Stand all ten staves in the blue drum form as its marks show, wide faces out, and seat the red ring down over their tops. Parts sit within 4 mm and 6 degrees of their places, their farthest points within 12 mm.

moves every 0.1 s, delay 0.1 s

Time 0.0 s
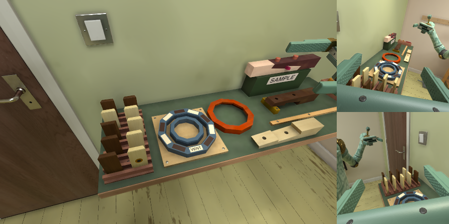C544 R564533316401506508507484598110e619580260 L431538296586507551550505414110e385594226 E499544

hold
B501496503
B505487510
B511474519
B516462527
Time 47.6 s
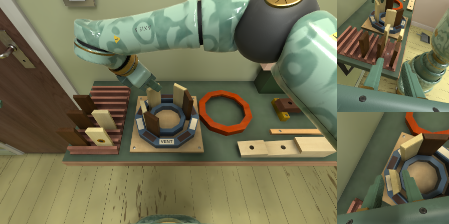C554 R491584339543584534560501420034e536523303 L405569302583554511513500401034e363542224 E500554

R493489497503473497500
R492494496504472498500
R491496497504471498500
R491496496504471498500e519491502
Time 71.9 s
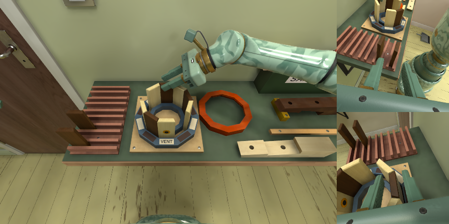C554 R497584342417555500501501600034e599548297 L405569302583554511513500401034e362542223 E500554

R470482476
R462490470
R459496468e477484512
R456498469
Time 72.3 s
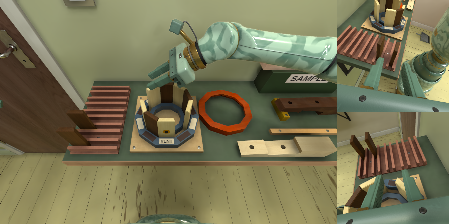C554 R485576333417556500501501600034e596542300 L405569302583554511513500401034e363542224 E500554

R455499472
R453500475
R452501479
R450503483
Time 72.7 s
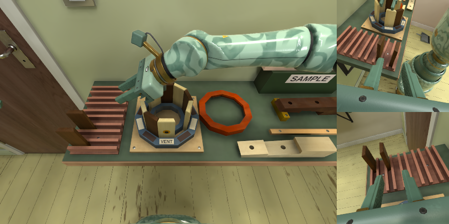C554 R465576321417556500501501600034e581535305 L405569302583554511513500401034e363542224 E500554

R449504488501500500500
R449505493
R456504497
R467503499500501500500
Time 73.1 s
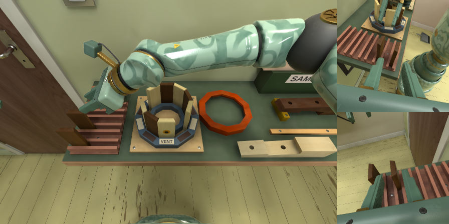C554 R443578315417556500500500600034e560534308 L405569302583554511513500401034e363542224 E500554

R480502501
hold
R499500501
hold
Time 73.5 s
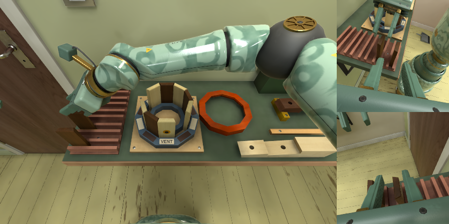C554 R433579315417556500501500600034e550536307 L405569302583554511513500401034e363542224 E500554

hold
R499509500
R498517500
R498520499
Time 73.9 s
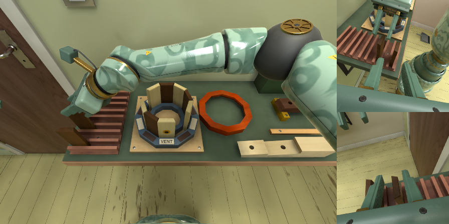C554 R433582315417556501501500600034e549536307 L405569302583554511513500401034e363542224 E500554

R498518500
R499512500
hold
hold
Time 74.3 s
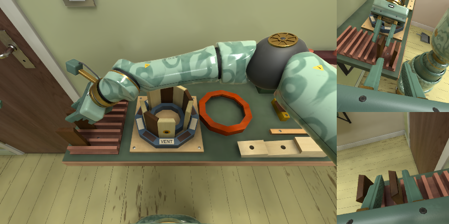C554 R432588315417556501501500600034e548541307 L405569302583554511513500401034e363542223 E500554

R500499499500500500466
hold
hold
hold
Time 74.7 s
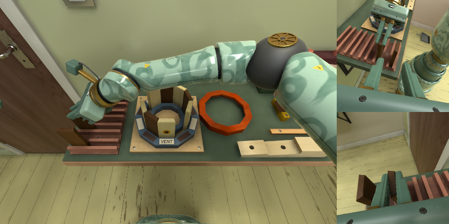C554 R432588315417556501501500600012e548541307 L405569302583554511513500401034e363542223 E500554

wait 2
R500487500
R503474500
R515465499
R527459498500499500500e529471503
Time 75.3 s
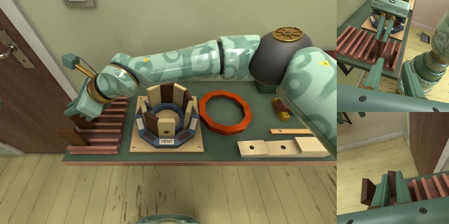C554 R432583315417556501501500600012e549538307 L405569302583554511513500401034e363542223 E500554

R536458497500498500500e536473502
R540460496499497500500e543478499
R542462494499495500500e543485497
R543464492500494500500e543492495
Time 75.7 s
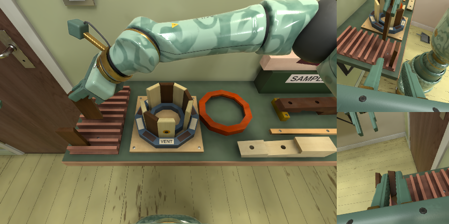C554 R446566314417556499499500600012e564527307 L405569302583554511513500401034e363542223 E500554

R546473487500492500500e544499493
R550481483500491500500
R552490479499490500500
R553497478499489500500
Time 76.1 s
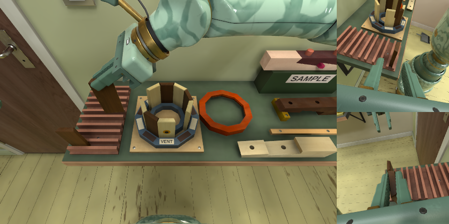C554 R466554309418556491489500599012e583524304 L405568301583554511513500401034e363542223 E500554

R555500482500488500500
R556500489500487500500
R557501496499485500500
R556503502499484500500
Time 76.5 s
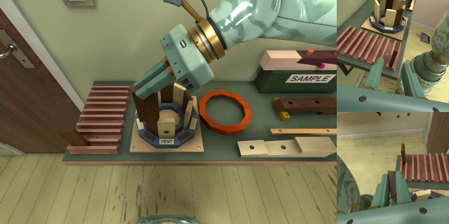C554 R490553301420556478473499596012e603531296 L405568301583554511513500401034e362542223 E500554

R547514504499482499500
R536527504500481499500
R518541504500485500500e495515503
R505549503500489500500
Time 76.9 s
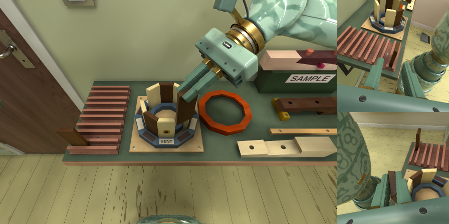C554 R509558303428556459450500587012e611537290 L405568301583554511513500401034e362542223 E500554

R499543502
R498531502500498499500
R499516501
R500505500
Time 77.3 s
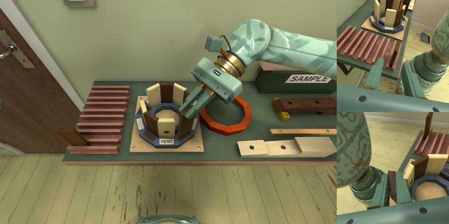C554 R510576304433556451441500581012e608544292 L405569302583554511513500401034e362542223 E500554

hold
hold
R497503504500501501500
R493507508
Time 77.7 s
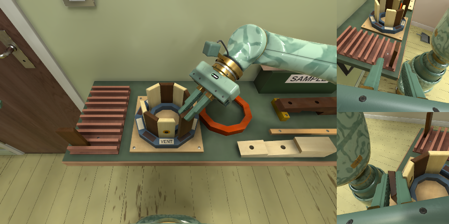C554 R510578305433556451441500581012e608545292 L405569302583554511513500401034e362542224 E500554

R493509508500501500500
R495510506
R498511503
R500512501
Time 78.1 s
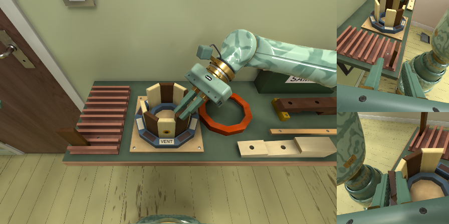C554 R507582308432556452442500582012e605547294 L405569302583554511513500401034e363542224 E500554

R500513500
R500512500
R500507500
hold
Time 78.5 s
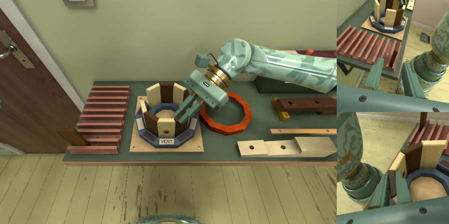C554 R507587308432556452442500582012e604550294 L405569302583554511513500401034e362542224 E500554

hold
hold
R500501499500500500522
hold
hold
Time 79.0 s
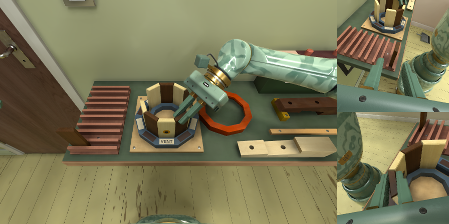C554 R507588308432556452443500582029e604550294 L405569302583554511513500401034e362542224 E500554

hold
R500493500
R500482500
R494475498501504500500
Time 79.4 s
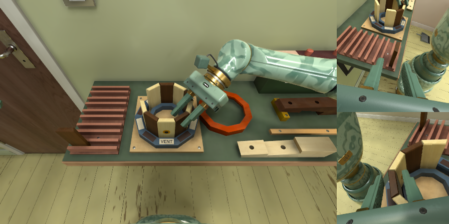C554 R507587308432556452442500582034e604550294 L405569302583554511513500401034e362542224 E500554

R483477493501510499500
R473484490502514497500e500488502
R468492488502517496500e495488505
R465497487501519497500e492488507
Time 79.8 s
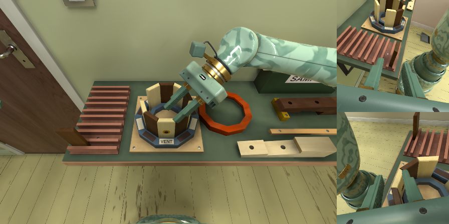C554 R500578306428558462453500588034e605545294 L405569302583554511513500401034e362542224 E500554

R462499487501519497500e485486511
R457498487501518497500e472480517
R450499487501516498500
R447500489501514498500
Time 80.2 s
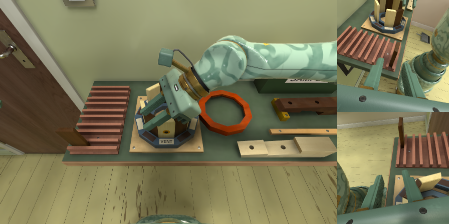C554 R484577301424563483479500598034e597538299 L405568302583554511513500401034e362542224 E500554

R445501491501511498500
R445502495501509499500
R445503499500507499500
R445504503
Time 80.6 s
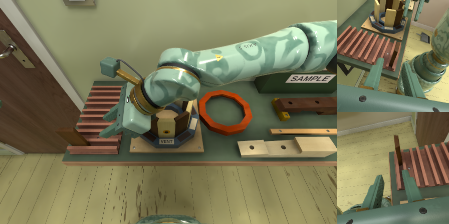C554 R461578297424565496496500600034e574533307 L405568302583554511513500401034e363542224 E500554

R445505507501502500500
R452505509501502500500e453503496
R464504507
R478502505
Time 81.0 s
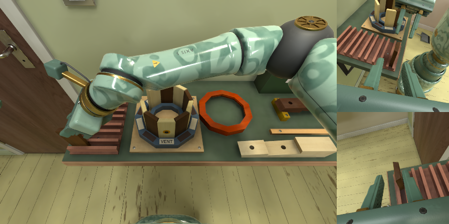C554 R438580299425566499500501600034e551536307 L405569302583554511513500401034e363542223 E500554

hold
hold
hold
R500500500
